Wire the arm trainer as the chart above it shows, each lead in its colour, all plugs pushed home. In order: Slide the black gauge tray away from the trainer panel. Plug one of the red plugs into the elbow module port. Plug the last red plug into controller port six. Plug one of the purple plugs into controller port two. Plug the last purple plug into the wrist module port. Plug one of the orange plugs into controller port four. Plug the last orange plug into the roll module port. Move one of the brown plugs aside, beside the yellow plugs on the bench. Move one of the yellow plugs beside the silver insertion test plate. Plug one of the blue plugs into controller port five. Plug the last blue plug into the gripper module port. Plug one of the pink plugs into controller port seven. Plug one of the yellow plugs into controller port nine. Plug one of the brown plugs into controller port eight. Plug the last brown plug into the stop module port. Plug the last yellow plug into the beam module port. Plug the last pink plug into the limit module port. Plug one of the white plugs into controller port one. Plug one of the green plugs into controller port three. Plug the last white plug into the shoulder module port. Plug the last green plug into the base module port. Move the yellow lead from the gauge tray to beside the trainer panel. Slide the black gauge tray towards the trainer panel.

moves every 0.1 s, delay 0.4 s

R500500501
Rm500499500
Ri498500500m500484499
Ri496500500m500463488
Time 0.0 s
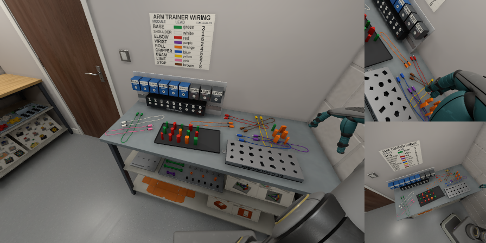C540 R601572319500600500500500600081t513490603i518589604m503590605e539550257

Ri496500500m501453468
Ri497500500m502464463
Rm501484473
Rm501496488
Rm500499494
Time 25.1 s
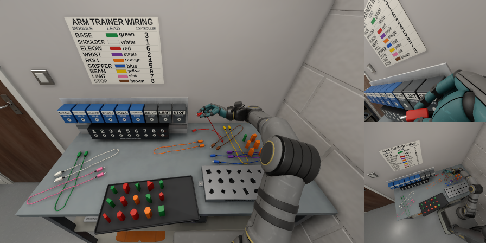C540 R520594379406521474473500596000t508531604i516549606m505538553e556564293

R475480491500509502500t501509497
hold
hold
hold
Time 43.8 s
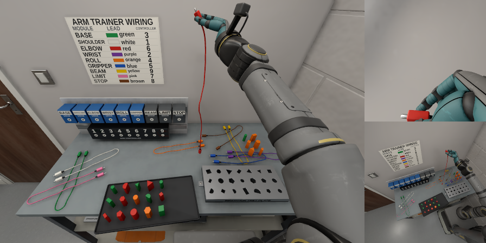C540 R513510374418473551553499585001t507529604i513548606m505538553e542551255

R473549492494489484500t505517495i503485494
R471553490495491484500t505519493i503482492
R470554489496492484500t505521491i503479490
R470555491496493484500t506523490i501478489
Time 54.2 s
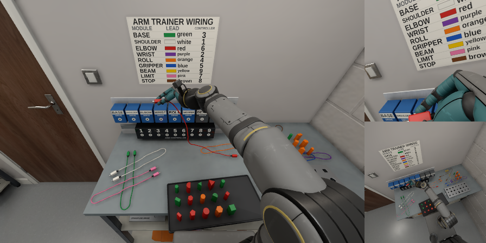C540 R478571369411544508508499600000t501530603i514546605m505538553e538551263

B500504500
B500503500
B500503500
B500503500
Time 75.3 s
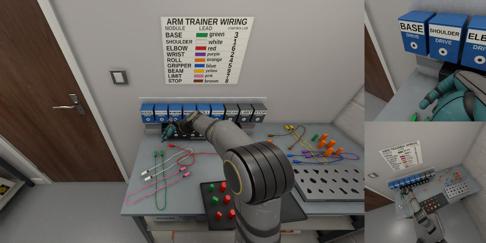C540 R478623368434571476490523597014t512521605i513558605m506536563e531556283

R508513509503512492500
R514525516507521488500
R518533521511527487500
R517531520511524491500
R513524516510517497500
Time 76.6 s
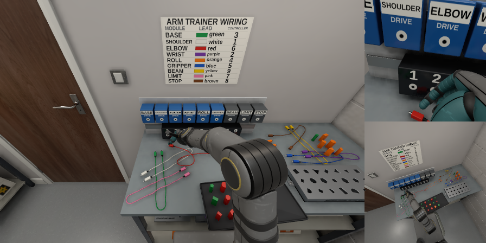C540 R486640379441580511527506596014t512521605i513558605m506536563e532558287

R519536525508505515500
R522540527507504518500
R520533524506503516500
R513521515504502511500
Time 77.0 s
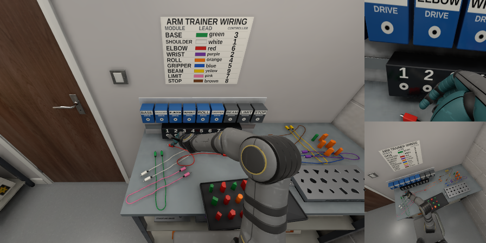C540 R490645382440577522535500594014t512521605i513558605m506536563e548564297

hold
hold
hold
hold
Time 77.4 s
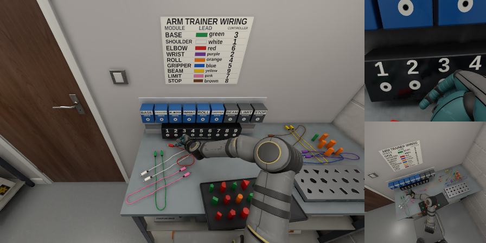C540 R495655390430565529539500592014t512521605i513558605m506536563e563579306

R490503501500501500500
R479506502500502500500
R471511502500503500500
R471514502499503500500
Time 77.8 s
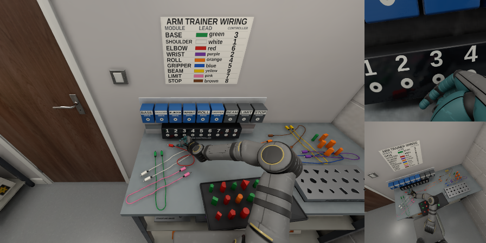C540 R497658392427561531539500592014t512521605i513558605m506536563e567585308

R479516501
R487515501
R494511500500501500500
hold
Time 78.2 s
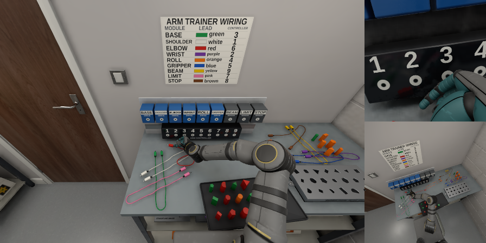C540 R490660392428561533541500591014t512521605i513558605m506536563e561587312

hold
hold
Rt500503500i500498500
Rt500505500i500496500
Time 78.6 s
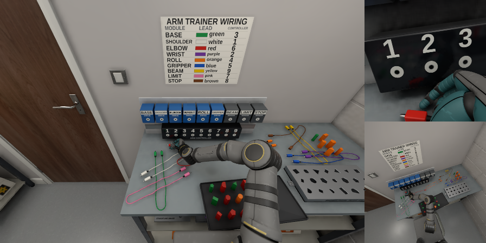C540 R486665393429561534543500590014t513521605i513558605m506536563e559590315

hold
Rt499504500i500496500
Rt499504500i500496500
Rt499504500i500496500
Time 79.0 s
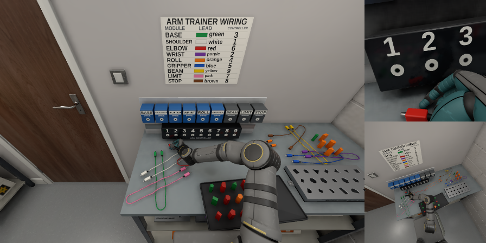C540 R486665393429561534543500590011t514523605i513557605m506536563e559590315

Rt499505500i500495500
Rt499505500i500495500
Rt499503499i500497499
Rt500507497i501492497m500500498
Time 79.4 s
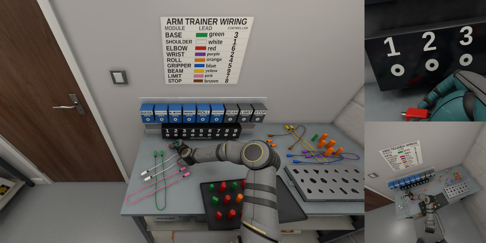C540 R486665393429561534543500590005t514527605i513553605m506536563e559590315

Rt500512495i502488495m500500497
Rt500514495i502487495
Rm500500497
Rm500500497
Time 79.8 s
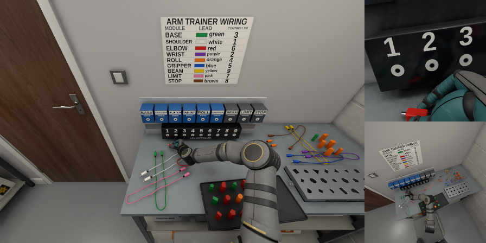C540 R486665393429561534543500590002t514529605i513551605m506536562e559590315

hold
Rm500500497
hold
hold
R501496498500504500500m500500498
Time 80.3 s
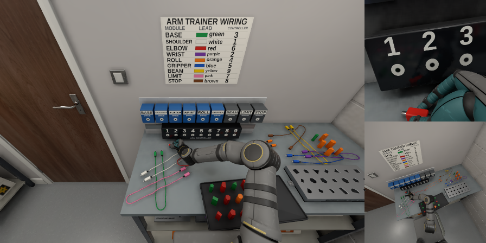C540 R486665393429561534543500590001t514529604i513550605m506537558e559591315

R502490496500509500500
R502482493500515500500t500512496i501490497m500500498
R503475492501520500500t500507498i501494498m500501498
R502472490500523500500m500501499
R503471490500524500500t501508498i501493498e481480493
R502470490500525500500t501509497i501491497e481483494
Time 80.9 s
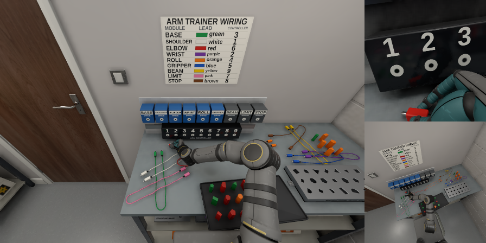C540 R486664392430561536546500589001t513530604i513550605m506537555e558589314

R503470490500525500500t501511497i502490497e481487495
R502470491500525500500t501512496i502488496e480489496
R502470491500525500500t501513495i502487495
R502469492500525500500
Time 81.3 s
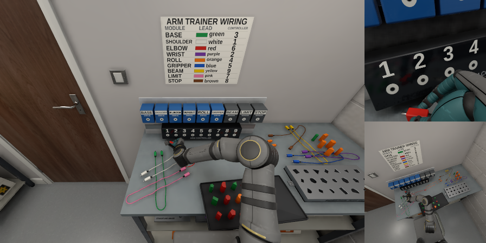C540 R487654390442561554568500573002t513530604i513551605m506538553e551581312

R502469492501525499500
R502469493500525499500
R502469493500525500500
R502469495500526500500
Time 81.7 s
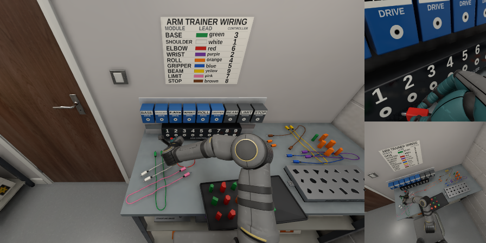C540 R488645387459561568586501552001t513530604i513551605m506538553e545577310

R501469497501525500500
R501470501501525500500
R501472506501523500500
R502479513500518500500t502511497i502489497
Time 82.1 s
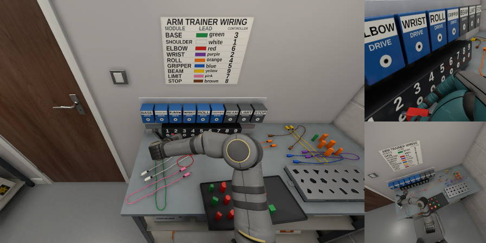C540 R490635385479561577597500526001t513530604i513550605m506538553e538576310

R502486519500512500500t501507498i501494498
R502493516t501508498i501492498
Rt501510497i501490497
R501498503t501511496i502489496
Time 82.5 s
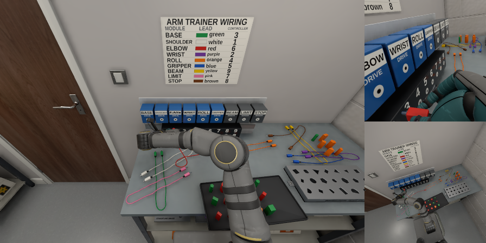C540 R491626386501560580600500499001t513530604i513550605m506538553e529579311

R501499501501500500500t501507498i501493498
Rt501505498i501494498
Rm500500501
R501499502
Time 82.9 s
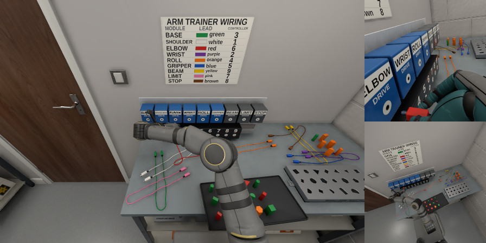C540 R491623390507560579600500491002t513530604i513551605m506538553e526582312

R502499505499500500500
R502499508498501500500
R502499510497501500500
R502499510497501500500
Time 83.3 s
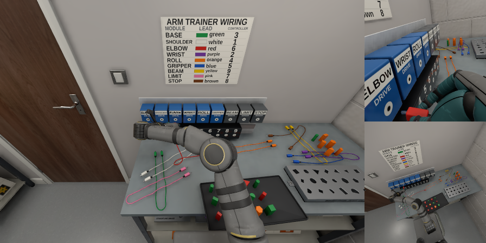C540 R491623390507560580600500491002t514529604i513551605m506538554e526582312

R503498510
R503498509
R502499507499500500500
R501499506
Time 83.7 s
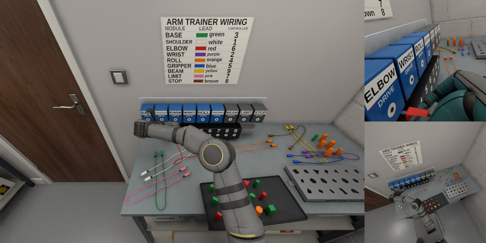C540 R491623393508562578600500490002t514529604i513551605m506538554e524584313

R500499506
R501499505
R501499504
Rt501507498
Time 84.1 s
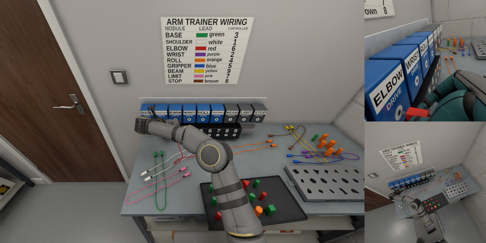C540 R492623395508563577599500490002t514529604i513551605m506538554e523585313

R501500502t501508498i501492498
Rt501509497i501491497
Rt502510497i502489496m500500499
Rt502511497i502488496
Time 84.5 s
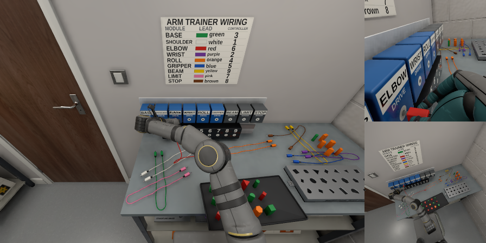C540 R492623397508563577599500490002t513529604i513551605m506538554e523586314

Rt502512496i502487495
hold
Rt503515494i503484494
Rt503521491i504479491
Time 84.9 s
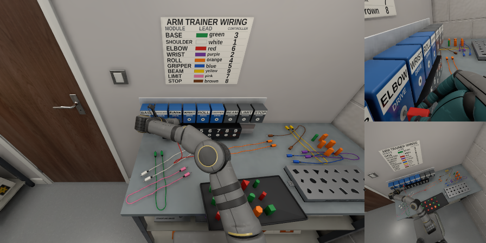C540 R492623397508563577599500490001t513530604i513551605m506538554e523586314

R501500502t503522490i504478490
R501500504
R501501505i504477490
R500501506
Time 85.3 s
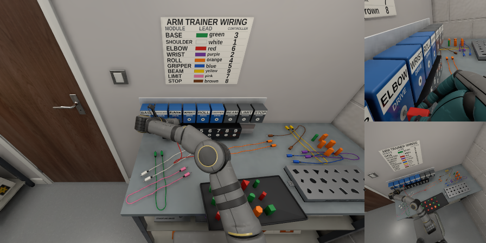C540 R492623397508563577599500490001t513531604i513550605m506538553e523586314

R500501507
R500501509
R500501509t505520492i504476489
R500502509
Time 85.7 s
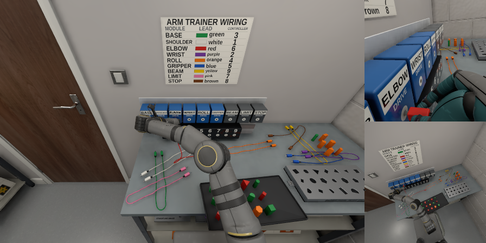C540 R492623397508563577599500489000t513532603i514551605m506538553e522587314

R501502509
R501502509
R500502508
R500501506
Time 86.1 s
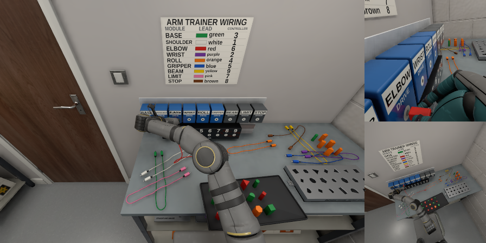C539 R491622399509563577599500489000t512532603i513551605m506538553e521588315

hold
hold
R501500502
R501500499
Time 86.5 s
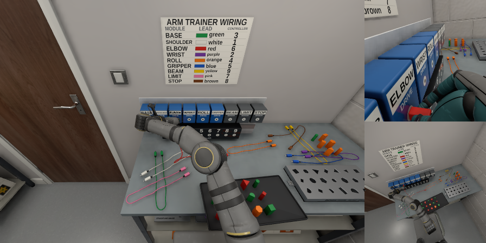C539 R491623400509563577599499489000t512532604i513551605m506538553e520589315

R501500498
R501500497
hold
Rt504517493i504479491
R500499500t504520491i504478490
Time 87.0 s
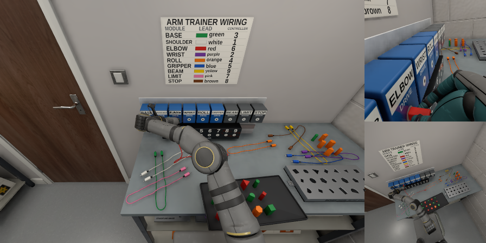C540 R491623399509563577599499489000t513532604i513551605m506538553e521588314

R500499501t504521490i505477489
hold
R501499501t503518492i504478490
R501499501t504520491i505477489
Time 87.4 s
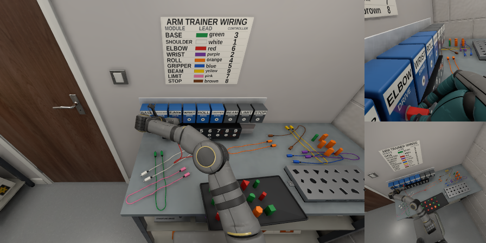C540 R491623398508563577599500490000t514531604i513551605m506538553e521587314

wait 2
Rt502516494i503482493
Rt501505498i501494498
Rt500499500i500501500
Rt500499500i500501500
Rt501498500i500501500
Rt501498500i500501500
Rt500493500i500505500m500500501
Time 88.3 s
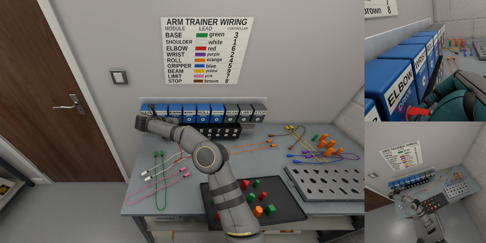C540 R491623399508563577599500490001t514531604i513552605m506538553e521588314

Ri500506499m500500503
Rt499494500i500504499m500500505
Ri500501500m499500505
Rm499500505
Rm500500502
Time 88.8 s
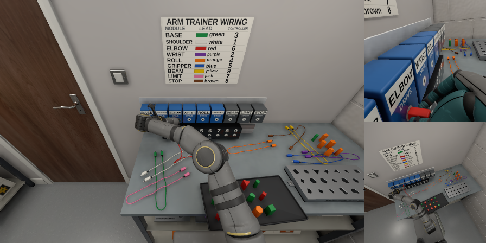C540 R491623399508563577599500490008t514526604i513556606m506538553e521588314

Ri500499500m500500502
Rm500500502
hold
hold
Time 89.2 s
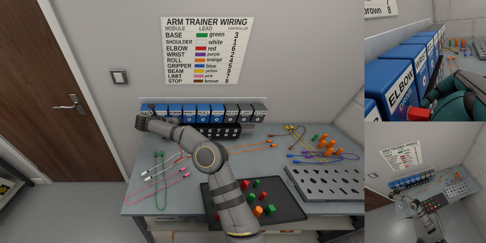C540 R491623399508563577599500490014t513522604i513559605m505537559e521588314

R502489495499499501500
R506480489497497501500m500499501
R520474484490490501500e538469490
R536479481482481501500
R550492482474473499500
R557507483470468496500
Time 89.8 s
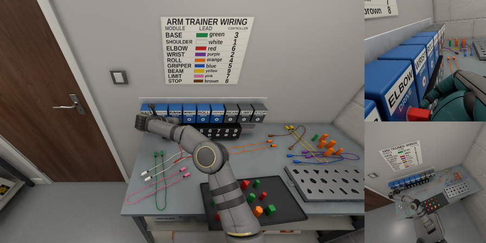C540 R492620397507564577600500491014t513521604i513558605m505537562e523585313

R557520486468465492500
R557528488468464490500
R556532490469464487500e548501486
R555535490471465484500e541507491
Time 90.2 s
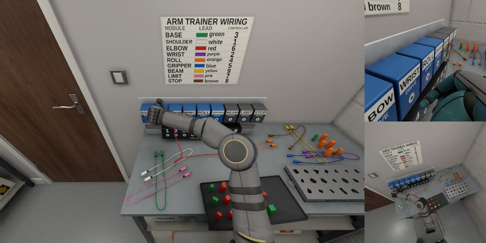C540 R504617391490580559599500516013t513521604i513558605m505536562e543573307

R554536491473465481500
R554538491475465478500
R553539490477465475500
R552540490480464473500
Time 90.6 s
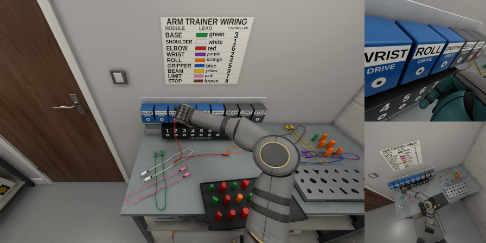C540 R520626387485595527587500549013t513521604i513558605m505536562e556571302

R552540488483464471500
R551540488486465470500
R548538487489467471500
R543535488492470473500e511502493
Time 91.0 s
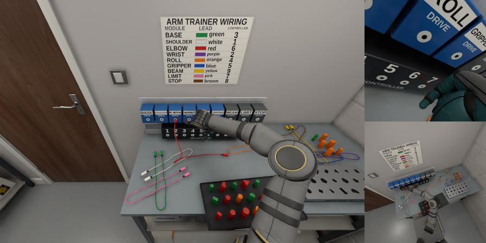C540 R540640382509599494557500582013t513521604i513558605m505536562e567574299

R534528490495476478500
R526521492497482483500
R515512496499489490500
hold
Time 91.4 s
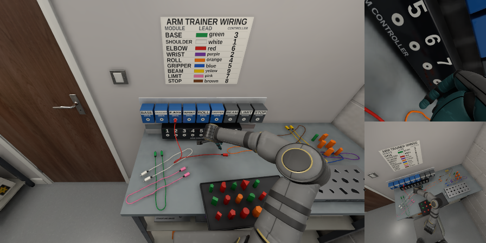C540 R557652378544589490521500598013t513521604i513558605m505536562e571575297

hold
hold
hold
hold
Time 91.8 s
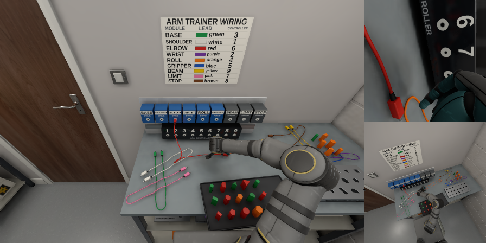C540 R564658376558581496506500600013t513521604i513558605m505536562e573575296

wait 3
R494504500500502500500
R490508499500504500500
R488513499
R490515499500503500500
R494515500
R496513500
